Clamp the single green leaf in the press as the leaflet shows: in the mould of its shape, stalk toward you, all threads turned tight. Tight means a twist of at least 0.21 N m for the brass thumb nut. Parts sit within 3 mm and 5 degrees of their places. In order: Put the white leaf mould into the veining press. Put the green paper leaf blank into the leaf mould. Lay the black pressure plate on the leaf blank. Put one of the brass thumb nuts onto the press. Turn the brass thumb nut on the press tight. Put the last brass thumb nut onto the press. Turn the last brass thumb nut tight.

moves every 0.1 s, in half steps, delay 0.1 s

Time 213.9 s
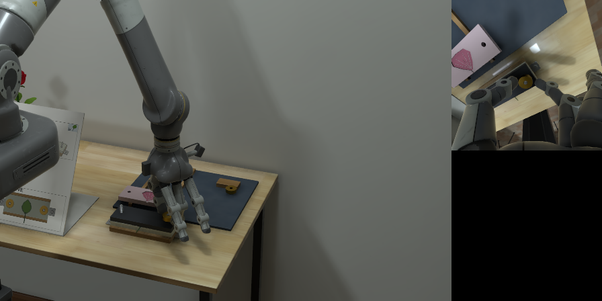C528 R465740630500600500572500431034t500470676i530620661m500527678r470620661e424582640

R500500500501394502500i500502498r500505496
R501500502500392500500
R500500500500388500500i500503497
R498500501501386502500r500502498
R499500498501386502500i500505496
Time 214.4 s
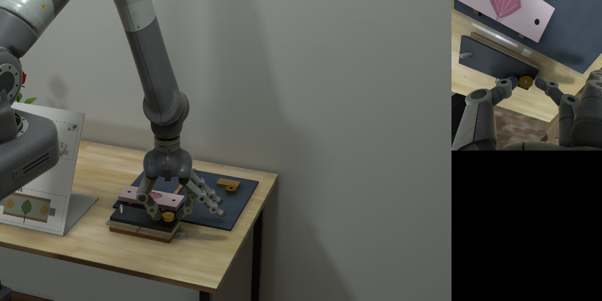C528 R466740630500600500598500519034t500470676i530621660m500527678r470623659e434578632

R500498500500386500500
R498498501500386500500i500503497r500503497
R498500501500386500500
R500502500500388500500
R499504498500390500500t500505500m500496500r500502498
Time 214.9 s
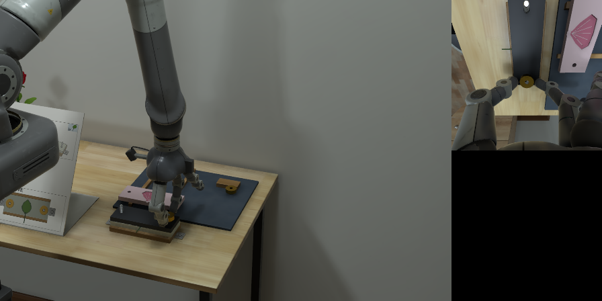C528 R465740631500600500525500597034t500470676i530625657m500527678r470623659e444575622

R499504498500398500500t500506500m500495500
R499504498498412501500t500506500
R500504500500450500500t500506500m500499500
R498502501500486500500t500501499m500498499
Rt500505498i500497502m500493498r500502498
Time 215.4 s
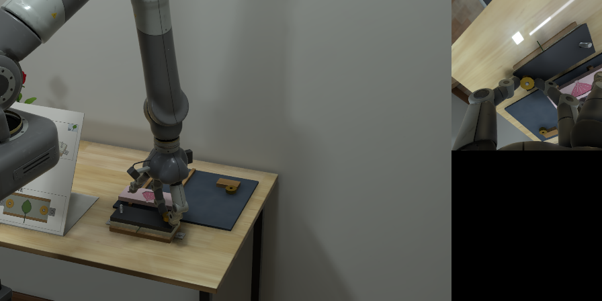C528 R465741630500600500443500582026t500475677i530625656m500525678r470622660e448575618

Rt500508497i500493506m500487496r500498502
R500500500500508500500t500511497i500493506m500484495r500494505
R500500500500538500500t500511496i500492506r500492506
R502500499500574500500i500492506r500492506
R500500500500598500500i500492506r500493505e484502517
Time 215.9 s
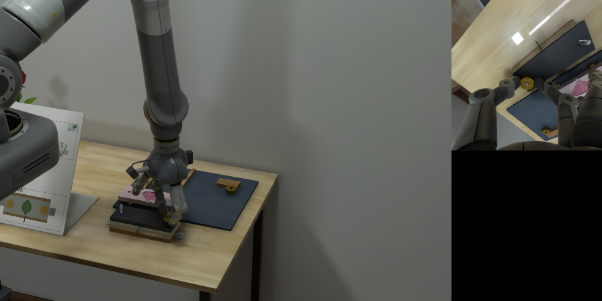C528 R465741630500600500462500592023t500476676i530616664m500523678r470614666e447576620

R500500500500610500500i500492505r500493505
R503500501500614500500t500509497i500492505r500494504
R502500499500616500500i500492505r500496502
R502500499500614500500i500492505r500499500e467506532
R502500499499614498500i500492504r500498501
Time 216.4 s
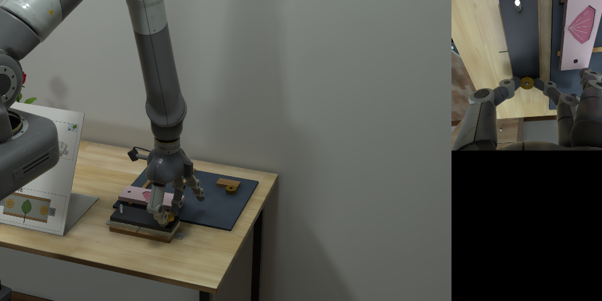C528 R465742630499600500564500577023t500476676i530605671m500523678r470605672e440577626

R502500499499614498500i500493503r500495503
R502500499500612500500
R502500499500610500500i500496502
R504500498500610500500
R502500499499608498500
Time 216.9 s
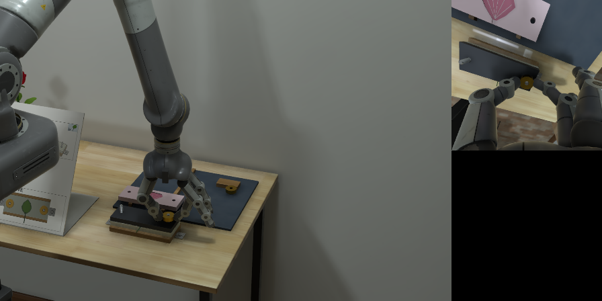C528 R465742630499600500598501478023t500476676i530596676m500522678r470601674e429581637

R503500496497604499500
R503500496500602500500
R501500497500600500500
R501500497497600499500
R503500496497600499500
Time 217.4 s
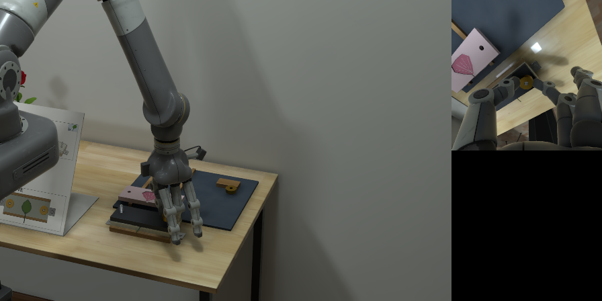C528 R465742630499600500533500406023t500475676i530594677m500521678r470601674e419586644

R501500497499598498500
R500500496500596500500e463528524
R500500496500596500500
R501500497497596499500
R500500496498596501500
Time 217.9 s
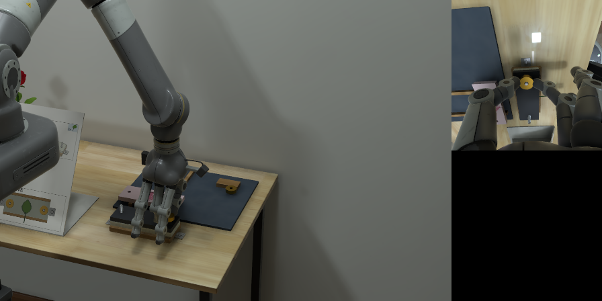C528 R465742630500600500442500418023t500475676i530594677m500521678r470601674e410592649

R500500496498594501500t500507498m500492498
R500500496498592501500t500501500m500498500
R500500496500560500500t500498500m500501500
R498498496500488500500t500497500m500502499
R498496496498430501500t500496500m500503499e522476486
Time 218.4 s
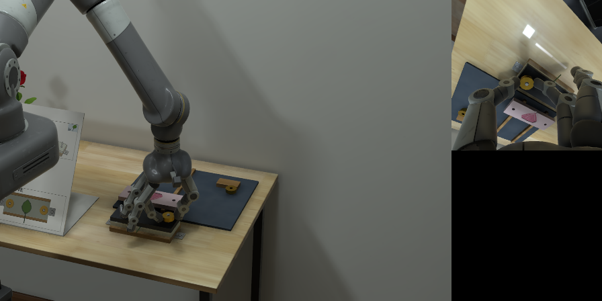C528 R465741630500600500403500475026t500474676i530594677m500523678r470601674e407595651

R498496496498406501500t500496500e561448465
R502496499500400500500e567446459
R502496499500400500500m500501500
R498498501500398500500i500511494m500501500r500509495
R498500501501398502500i500519489m500501500r500514491
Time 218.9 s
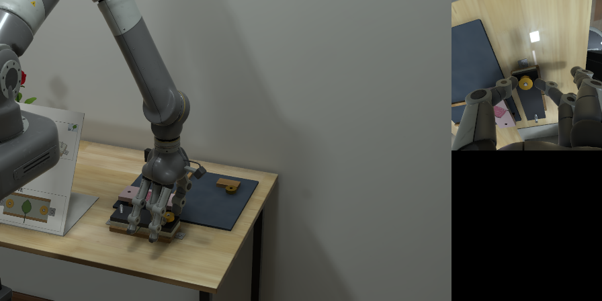C528 R465741630500600499452499412032t500470676i530594677m500526678r470601674e418585644

R501500497501396502500i500523486r500516488
R502500499501394502500i500519488
R500500500500394500500r500508494
R501498502500390500500i500507495
R502498499501388502500r500507495
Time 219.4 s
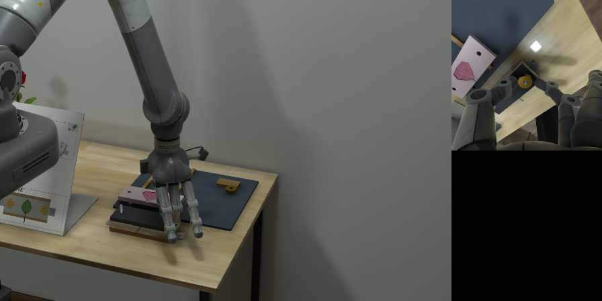C528 R465741630500600499549499413033t500470676i530621661m500527678r470614666e428580636

R502500499501386502500i500502498r500505496
R500500500501386502500r500505496
R499500503501386502500i500503497r500505496
R501500502500386500500r500504496
R500500500500386500500
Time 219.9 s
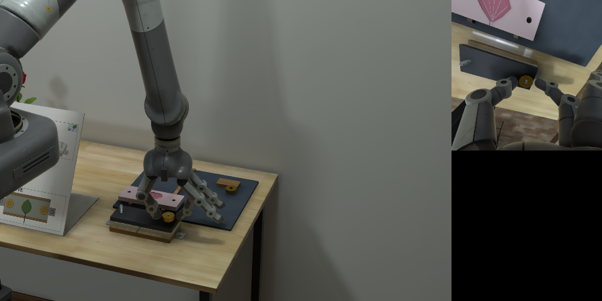C528 R465741630500600500600500506034t500470676i530622660m500527678r470622660e440576626

R498500501501388502500
R498500501501386502500
R500498500500386500500
R499500498500388500500
R497502499500388500500
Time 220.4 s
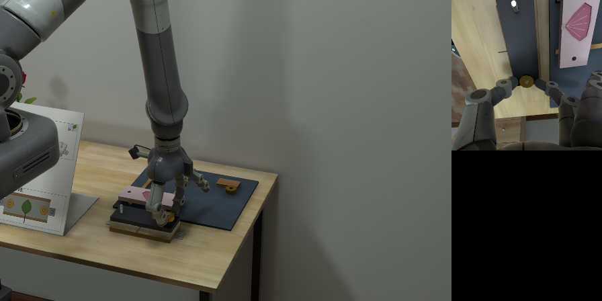C528 R465740631500600500538500592034t500470676i530622659m500527678r470625657e447575619

R498504501500392500500t500506500i500503498m500496501
R500504500500402500500
R500504500500426500500t500506500m500495500
R499502498500466500500t500506500m500494500
Rt500503499i500500501m500493498r500499501
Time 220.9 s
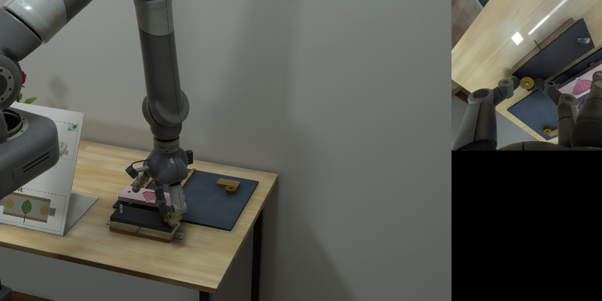C528 R465741630500600500446500584027t500474676i530624657m500525679r470625657e450575616

Rt500506497i500494505m500488495r500494505
R500502500498500501500t500510496i500493506m500483493r500493506
Ri500490508m500484494r500492506
Ri500493505r500492506
R499498498500518500500i500496503r500492506
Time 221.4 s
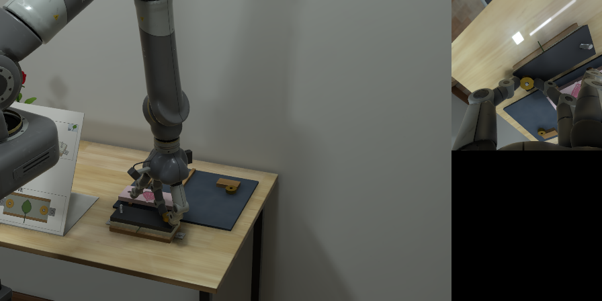C528 R465742631500600499443501582024t500475676i530612667m500523678r470617663e450576616

R500500500500554500500i500498501r500492505
R502500499500586500500r500492505
R502500499500606500500i500501499r500492505
R502500499500614500500i500503498m500484495r500492505
R502500499499614498500r500492505
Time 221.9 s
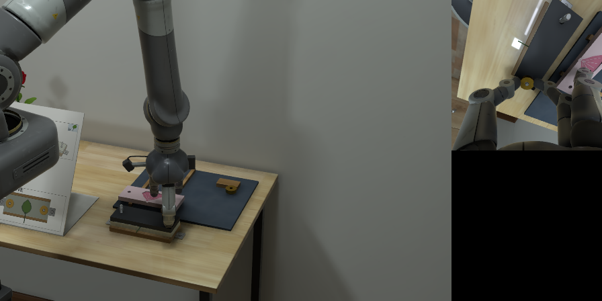C528 R465742630499600499500501600023t500476676i530604673m500523678r470606670e449576618

R504500498499614498500r500492504e478502523
R502500499500614500500
R502500499500614500500
R504500498499614498500m500485495r500498501
R501500497499614498500
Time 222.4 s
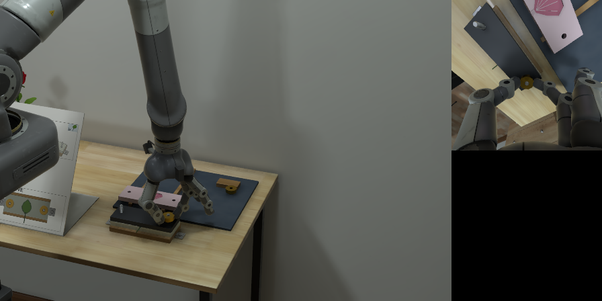C528 R465742630499600500594501534022t500476676i530605672m500522678r470596676e442577625

R501500497500614500500
R501500497500614500500
R501500497499614498500e450514543
R501500497499614498500
R501500497499610498500
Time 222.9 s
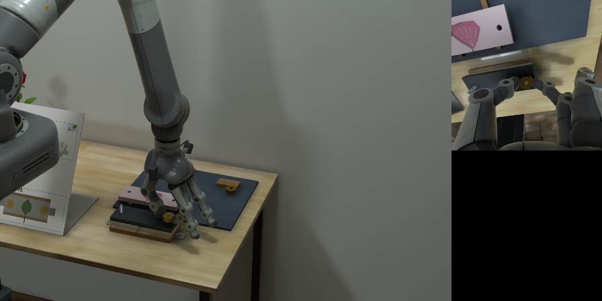C528 R465742630500600500572500430022t500475676i530605672m500521678r470595676e432580634

R501500497500608500500
R501500497498606501500m500488496
R501500497497604499500
R501500497499602498500
R501500497499600498500
